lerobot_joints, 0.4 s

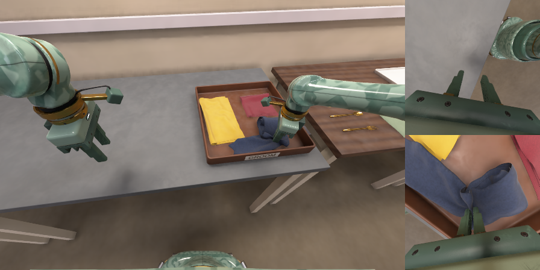R joints 100 49 -108 95 112 -85 2, 523 -276 24, 0 0 -100, 94 -35 0, 6. L joints 122 62 -106 132 131 -104 24, 384 247 163, 0 0 -100, -98 -22 0, 40. Torso joints 258. Base. Head 0 52. Camera 175 0 485, 62 0 -79, 0 -100 0
{"right_j1.pos": 100.2, "right_j2.pos": 48.5, "right_j3.pos": -107.6, "right_j4.pos": 95.3, "right_j5.pos": 112.5, "right_j6.pos": -85.3, "right_j7.pos": 2.3, "right_grip.pos": 6, "left_j1.pos": 121.6, "left_j2.pos": 61.8, "left_j3.pos": -105.5, "left_j4.pos": 132.1, "left_j5.pos": 131.4, "left_j6.pos": -103.6, "left_j7.pos": 23.6, "left_grip.pos": 36, "t1.pos": 258.0, "forward.pos": 0.0, "left.pos": 0.0, "turn_left.pos": 0.0, "pan.pos": 0.0, "tilt.pos": 51.9}

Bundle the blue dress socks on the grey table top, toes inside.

{"right_j1.pos": 102.6, "right_j2.pos": 49.1, "right_j3.pos": -107.3, "right_j4.pos": 96.2, "right_j5.pos": 115.1, "right_j6.pos": -88.0, "right_j7.pos": 3.2, "right_grip.pos": 7, "left_j1.pos": 121.7, "left_j2.pos": 61.9, "left_j3.pos": -105.5, "left_j4.pos": 132.2, "left_j5.pos": 131.5, "left_j6.pos": -103.6, "left_j7.pos": 23.6, "left_grip.pos": 36, "t1.pos": 257.8, "forward.pos": 0.0, "left.pos": 0.0, "turn_left.pos": 0.0, "pan.pos": 0.1, "tilt.pos": 52.0}
